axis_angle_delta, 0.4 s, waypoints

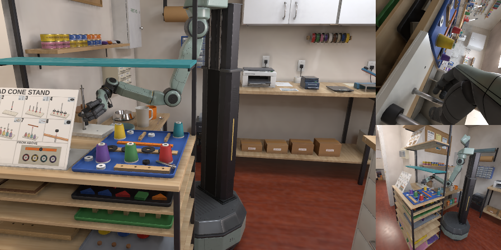R 715 -61 951, 93 3 -37, -5 100 -4, 31, tips 19 31 148, 31 81 150, 8 81 149, -13 49 78. Base. Camera 1096 1293 1327, -57 -76 -31, -80 60 0

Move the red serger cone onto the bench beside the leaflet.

position: -2.1 -0.1 0.8; gripper: 3.0; thumb: 0.0 0.0 0.0; index: 0.0 0.0 0.0; middle: 0.1 0.0 0.0; ring: 0.0 0.0 0.1
base: 0.0 0.0 0.0
